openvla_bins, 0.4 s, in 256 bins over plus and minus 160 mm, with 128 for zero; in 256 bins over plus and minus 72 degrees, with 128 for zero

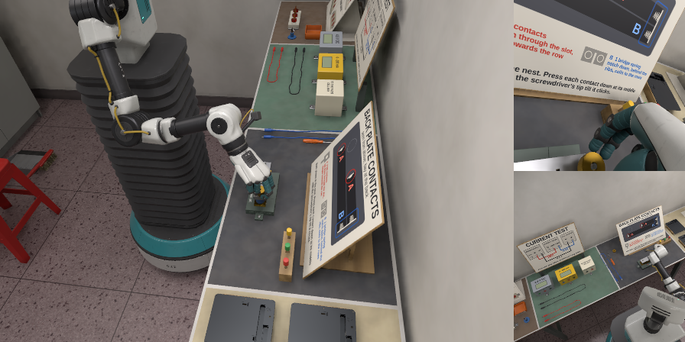R 7 53 1059, 5 70 71, 70 48 -52, 31, tips 15 24 124, 24 70 125, 6 70 125, -10 40 65, -22 40 58. Base. Camera 877, -5 -70 -71

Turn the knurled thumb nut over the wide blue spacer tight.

128 127 129 128 130 130 67 128 132 128 128 124 128 128 124 128 128 128 129 128 127 129 128 128 128
